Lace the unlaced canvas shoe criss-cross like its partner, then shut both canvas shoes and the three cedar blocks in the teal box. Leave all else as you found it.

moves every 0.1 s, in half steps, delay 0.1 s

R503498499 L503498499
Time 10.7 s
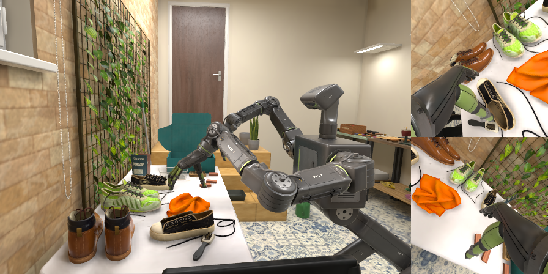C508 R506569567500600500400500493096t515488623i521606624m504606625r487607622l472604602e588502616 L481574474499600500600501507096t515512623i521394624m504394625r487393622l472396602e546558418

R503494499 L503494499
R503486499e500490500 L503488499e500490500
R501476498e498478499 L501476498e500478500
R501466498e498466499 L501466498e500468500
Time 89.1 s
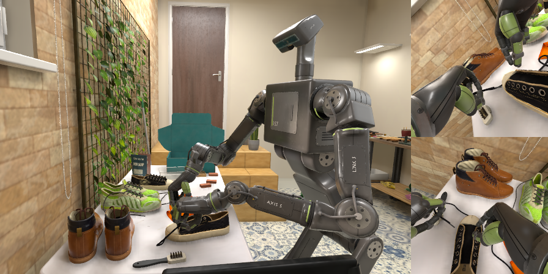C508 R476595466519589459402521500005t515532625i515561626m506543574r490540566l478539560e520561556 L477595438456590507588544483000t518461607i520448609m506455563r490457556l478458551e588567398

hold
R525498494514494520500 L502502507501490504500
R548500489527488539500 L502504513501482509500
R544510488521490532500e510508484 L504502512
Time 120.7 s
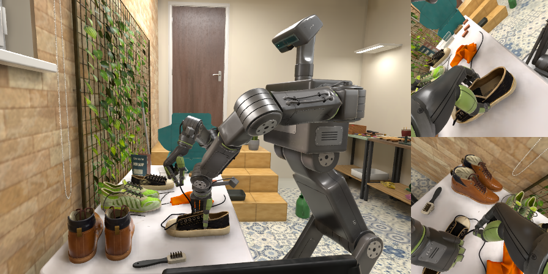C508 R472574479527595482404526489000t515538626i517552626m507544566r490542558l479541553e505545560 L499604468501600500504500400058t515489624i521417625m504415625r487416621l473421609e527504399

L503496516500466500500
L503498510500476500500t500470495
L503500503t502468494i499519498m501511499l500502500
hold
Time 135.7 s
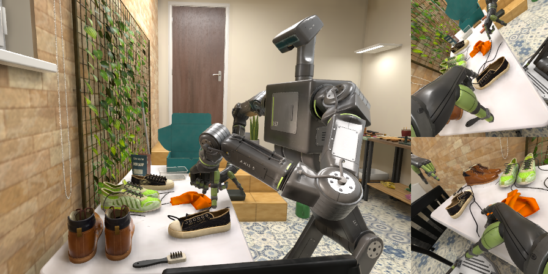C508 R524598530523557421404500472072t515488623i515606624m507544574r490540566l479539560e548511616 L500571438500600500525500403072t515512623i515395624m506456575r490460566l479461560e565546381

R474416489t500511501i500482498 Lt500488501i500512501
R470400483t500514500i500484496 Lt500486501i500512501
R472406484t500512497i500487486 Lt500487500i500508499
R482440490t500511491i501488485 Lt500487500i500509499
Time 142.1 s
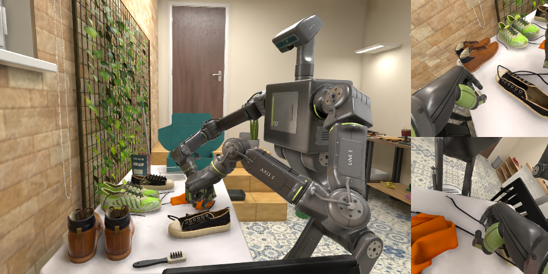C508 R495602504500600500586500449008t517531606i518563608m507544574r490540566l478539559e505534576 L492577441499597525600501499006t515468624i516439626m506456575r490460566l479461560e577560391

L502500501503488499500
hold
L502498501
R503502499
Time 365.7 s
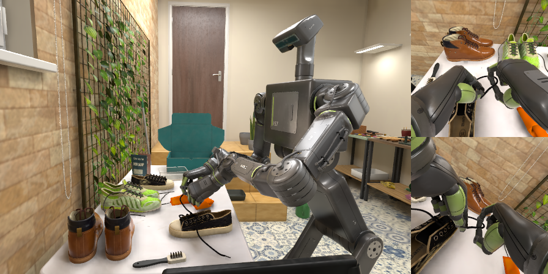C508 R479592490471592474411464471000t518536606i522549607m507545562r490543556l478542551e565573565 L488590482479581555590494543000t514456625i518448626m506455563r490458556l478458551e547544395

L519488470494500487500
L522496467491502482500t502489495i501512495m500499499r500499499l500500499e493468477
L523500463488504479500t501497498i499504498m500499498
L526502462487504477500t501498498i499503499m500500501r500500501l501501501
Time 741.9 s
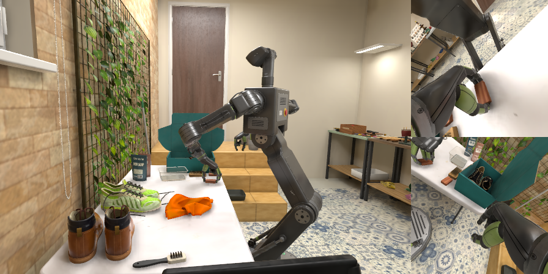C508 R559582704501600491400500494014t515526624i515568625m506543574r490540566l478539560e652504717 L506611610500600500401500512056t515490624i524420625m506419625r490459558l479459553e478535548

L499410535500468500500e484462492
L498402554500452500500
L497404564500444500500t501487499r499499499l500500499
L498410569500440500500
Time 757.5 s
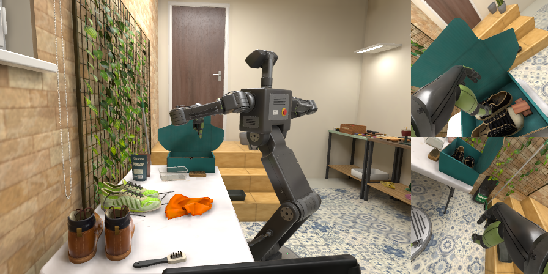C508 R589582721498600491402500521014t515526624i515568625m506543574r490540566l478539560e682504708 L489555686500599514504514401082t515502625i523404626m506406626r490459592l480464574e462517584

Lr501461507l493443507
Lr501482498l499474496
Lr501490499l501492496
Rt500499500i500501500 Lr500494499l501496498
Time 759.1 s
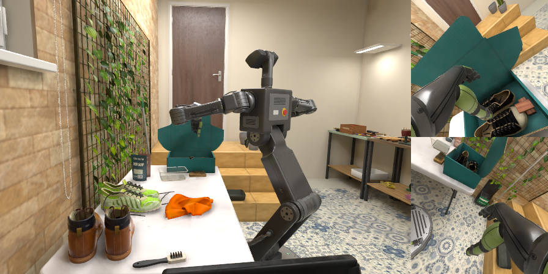C508 R586577721499600492400500509083t515497624i521594626m504596625r487595622l473588610e680503710 L483553686499599514504514401085t515504624i521407625m504402625r488402622l472401605e461516582

R441402495505434504500t500513500i500489500m500488500r500488500 L382460492504498499500t500488500i500513500m500512500r500512500l500507503
R442404495504434506500t500514500i500487500m500488500r500488500e431466559 L384458494504500499500t500488500i500512500m500512500r500512500l500510502
R443410493504434506500t500511500i500487500m500488500r500488500l500494499e422468556 L386458493504500501500t500489500i500512500m500512500r500512500l500512501
R439420492503434503500t500510500i500488500m500488500r500488500l500497499 L386458493506500502500t500490500i500505500m500512500r500512500l500511500
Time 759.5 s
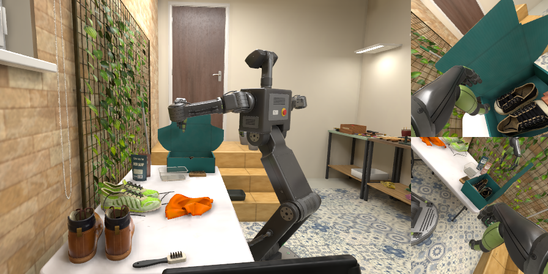C508 R573555721499600496408497460053t515513624i521581625m504582625r487582622l472579610e667495722 L457544686500599517505517402055t515490624i521423625m504416625r488416622l472412609e460511579

R433430492505434504500t500501500i500499500m500499500r500494500l500497500 L387458495t500491500i500505500m500511500r500510500l500510500
R425442489505432504500t501510498i500495499m500498499r500495500l500497500 L388464494504498501500t500496500m500505500r500505500l500503500
R422452486505430504500t500503500i500498500m500496500r500498500 L402468503504498501500t500497500m500503500r500503500l500504500
R419458483504430506500t500503500m500495500e366470526 L423476520504500501500t500501500l500504500
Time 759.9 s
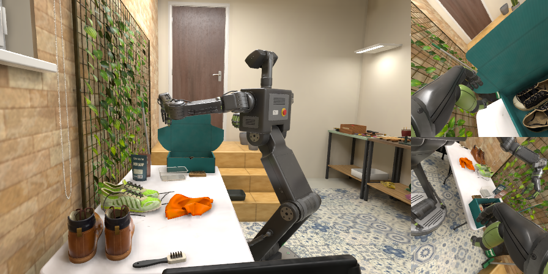C508 R558540720497600498439497421037t515521624i521573625m504575625r487571622l472574609e645488733 L432536685499598519506519402034t515479625i521430625m504429625r488429622l472424610e460509584

R419468483504434506500t500498501i500502501m500499501e366474514 L451486545t501496499i500503499m500502499
R420478486505440504500t501510498i500495499m500499499e366484503 L477496566t500497500i501500500m500501500
R422492488505448504500t500501500i500499500m500499500e374494493 L495504583t500496500i500501500
R420508492503460503500t500507498i500495499m500497499 L504508588t500493499i500503500m500501500
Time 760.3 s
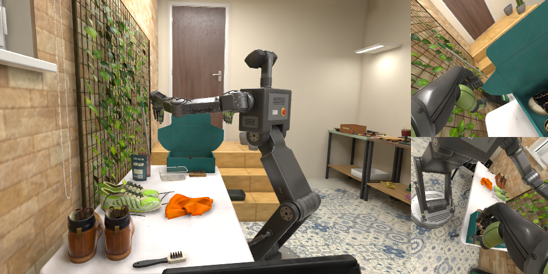C508 R539533716495600499485498401030t515525624i521570625m504571625r487570622l472572609e616482737 L419533694500598521505521402030t515476624i521432625m504431625r488430622l472428610e461505600

R434514495503474503500t499495501i500502501m500499501 L506508570t500501500i500499500m500499500
R470508496 L505502534t500502500i500498500
R497500497502498501500 L504498506502498501500m500499500
Ri500501500
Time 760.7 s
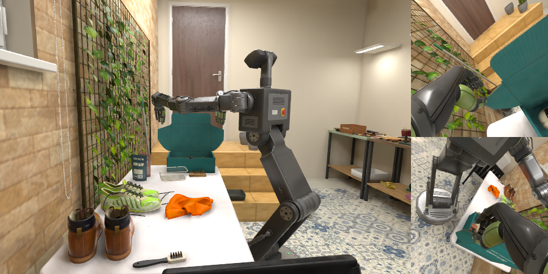C508 R526536715493600499506500400027t515526624i521569626m504569625r487570622l472572609e598484735 L419535709499598520505520402029t515474624i521432625m504430625r488430622l472428610e466502617

hold
L503498497
hold
R501500503
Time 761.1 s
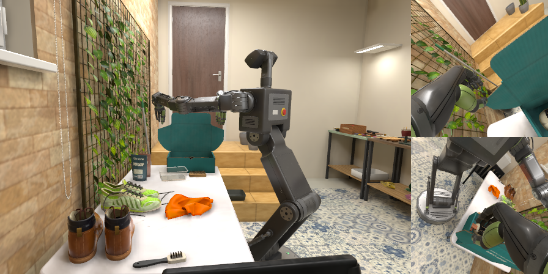C508 R526535715493600500506500400030t515524624i521569626m504569626r487570622l472572609e598484735 L419535709499598521506521402030t515476624i521431625m504430625r488430622l472428610e466503617

R503500503
hold
hold
hold
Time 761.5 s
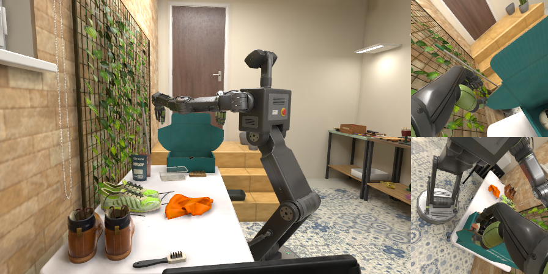C508 R526536716493600500506500400030t515524624i521570626m504569626r487570622l472572609e598484735 L419535709499598521506521402030t515476624i521431625m504430625r488430622l472428610e466503617

R491520495 L498518493
R481540494 L495540490
R485550493 L496550492
R493550496e488520498 L499546496
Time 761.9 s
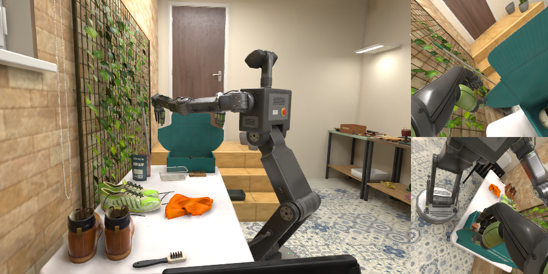C508 R524540715493600500506500400030t515524624i521570626m504569626r487570622l472572609e596486734 L419539708499598521506521402030t515476624i521431625m504430625r488430622l472428610e466505617

R501548498 L503544497
R503542499 L505538498
R503528499 L505524498
hold
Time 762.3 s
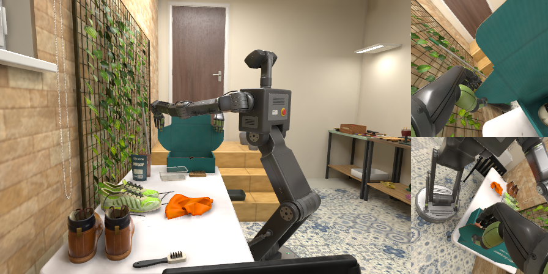C508 R523551715493600500506500400030t515524624i521570626m504569626r487570622l472572609e594491734 L418550707499598521506521402030t515476624i521431625m504430625r488430622l472428610e467510617

hold
Rt500505500i500494500m500494500r500494500l500495500 Lt500496500i500504500m500504500r500505500l500505500
hold
Ri500494500m500494500r500494500l500495500 Lt500496500i500504500m500504500r500505500l500506500
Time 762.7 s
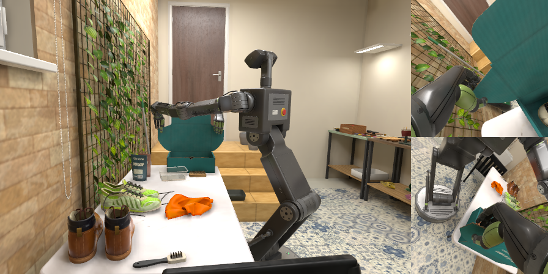C508 R523552715493600500506500400025t515527624i521567626m504566626r487567622l472569609e594492734 L418551708499598521506521402027t515474624i521432625m504432625r488433622l472431610e467510617

Rt500504500i500494500m500494500r500494500l500495500 Lt500496500i500504500m500505500r500505500l500506500
Rt500504500i500494500m500494500r500494500l500494500 Li500504500r500505500l500506500
Rt500504500i500494499m500494499r500494500l500494500 Lt500497500i500504500m500505500r500505500l501506500
Rt500504500i500493499m500494499r500494500l500494500 Lt500496500i500505500m500505500r500505500l501507500
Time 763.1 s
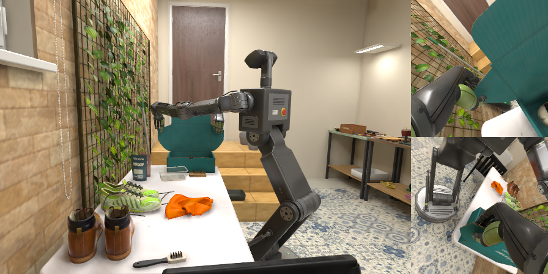C508 R523552715493600500506500400012t515532624i521559626m504559626r487559622l472563609e594492734 L418551708499598521506521402017t515470624i521437625m504438625r488439622l472438610e467510617

Rt500504500i500494500m500494500r500494500l500494500 Lt500496500i500505500m500505500r500505500l500506499
Rt500504500r500494500l501494500 Lt500496500i500505500m500505500r500506500l500506499
Rt500505500i500496500m500496500l501495500 Lt500496500i500505500m500505500r500506500
Rt500505500m500499500 Lt500496500i500505500m500505500r500505499
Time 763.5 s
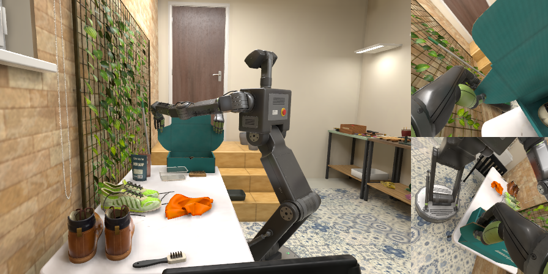C508 R523552715493600500506500400002t515536624i521553626m504553626r487553622l472555610e594492734 L418551708499598521506521402007t515465624i521443625m504444625r488445622l472446609e467510617

Rt500503499m500498499r501498499l500494500 Lt500496500i500505500m500505500r500500499
Rt501508497i500495498m500497498r501497499 L505498498t500496500i500505500
Rt502513495i499493497m500495498r501496498 Lt500498499i500502499m500501499r500501500l500503500
Rt502515495i499493497m500496498r500497499l501498499 Lt501493497i499505497m500502498r500501500
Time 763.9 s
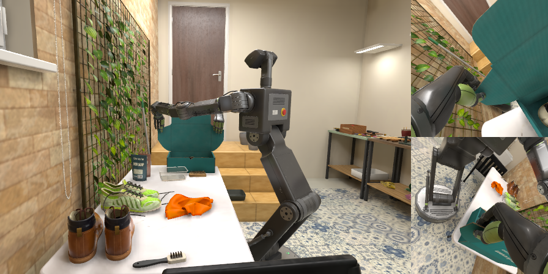C508 R523552715493600500506500400000t515537624i521551625m504552625r488551622l472550610e594492734 L418550708499598521506521402000t515462625i521446627m504448626r488446621l472447609e467510617

Ri499493497m500496498 Lt501487495i499508496m500503498
Lt501486495r500501499
Rt501515495 Li499508497l500501500
Li499509496m501504498
hold
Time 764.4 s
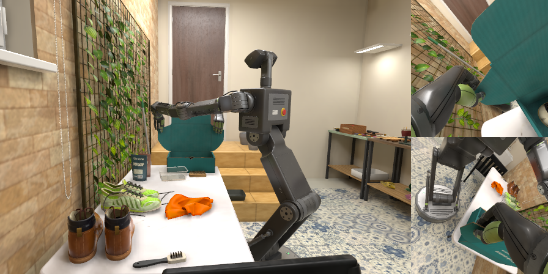C508 R523552715493600500506500400000t515538624i521551625m504551625r487551622l472550609e594492734 L418551708499598521506521402000t515460624i521447626m504448625r488448621l472450609e467511617

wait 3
R505496498 L508494496
L508492496
hold
hold
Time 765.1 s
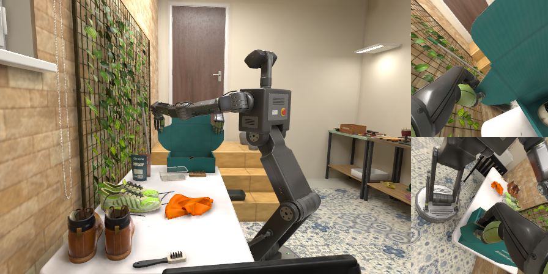C508 R523552715493600500506500400000t515538624i521551625m504551625r487551622l472550609e594492735 L418551708499598521506521402000t515461624i521447625m504448625r488448621l472451609e467511616

R501498484504524501500 L506492487494478500500e487494470
R500498468508546501500 L510492476488456498500
R501496460509554499500e530476506 L517494470487448495500
R496498461509554499500e523468501 L517496470487446494500
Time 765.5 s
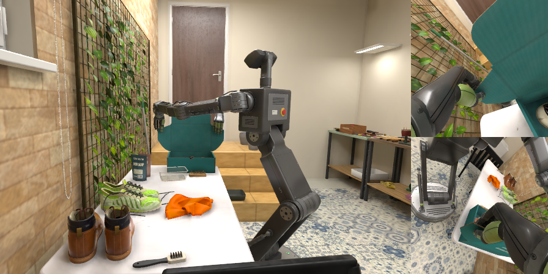C508 R522552712494600504490503401000t515537624i521551625m504551625r487551622l472550609e598490736 L419551705496599516521517404000t515461624i521447625m504447625r487447621l472451609e464510609

R491498465511554499500 L517496474490446492500
R488498466511554499500 L518496477491446490500t503488496i500507498
R484498465509556499500 L522496478491446490500
R482500466509556499500e474442478 L525496477493446489500
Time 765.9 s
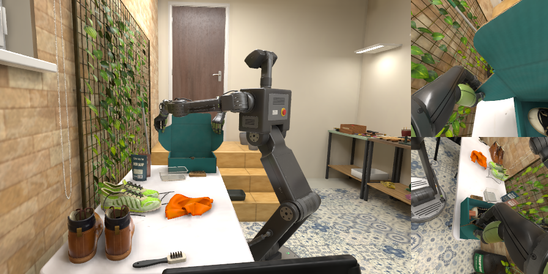C508 R521552705499599514452512413000t515537625i521550625m504551625r487551622l473549609e601482735 L421551699497600507557508418000t514461624i521448625m504447625r487445622l472451609e461506602

R479500468509556499500e460432467 L527498477496446488500
R479502470509554499500 L529498478498446487500
R476502473509554499500e447446457 L530500481500446487500
R473502474508556501500e448464461 L531500483501446490500
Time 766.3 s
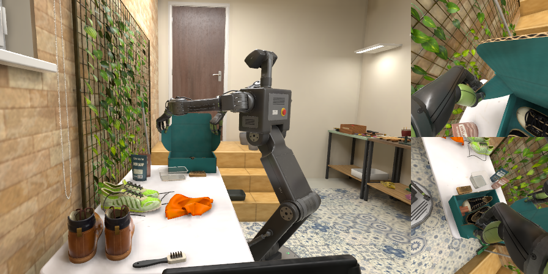C508 R516553698507598520422518440000t515537625i521551625m504551625r487550622l473549609e594468729 L426551693502600504584500446000t515461624i521448625m504447625r487446621l472451609e461505602

R472504476508556503500e453486471 L533500484503446492500
R472504478507556504500e455502478 L534502486504446493500
R470504481506554508500e454512480 L534502486506446494500
R470506481508552509500e455524485 L534502488509446492500
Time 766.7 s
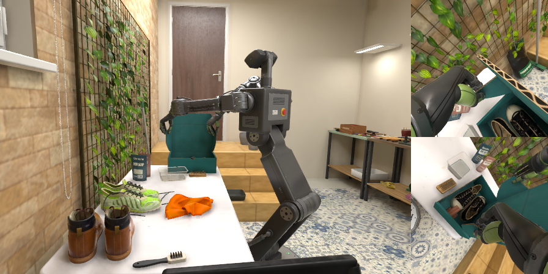C508 R510554693514597521405519476000t515537625i521551625m504551625r487550622l473549609e584463722 L431552689506599509598496483000t515462624i521449625m504447625r487446621l472451609e462505603

R480514478515540511500e452534486 L529508482513458492500
R489520469521524512500e449538483 L522514474521472494500
R498528463528510510500i500494498m500498499r500499499e444540477 L510522463528486499500
R501530460530502510500e444544472 L505524460529494501500
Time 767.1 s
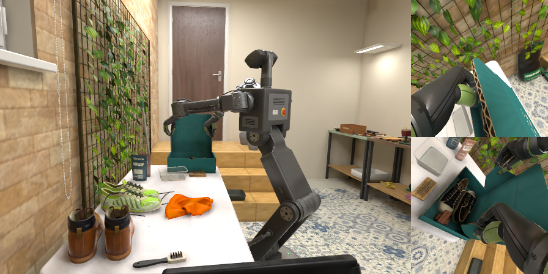C508 R505556689513596526401512506000t515537625i521551625m504550625r488549621l473549609e575468718 L437554686506598521599492513000t515462624i521449625m504447625r487446621l472451609e461508601

R503522473521500507500e462532481 L505514474519498500500
Re487514495 L503502492508500501500
hold
Lt504486496i499505498m500504499r501503499
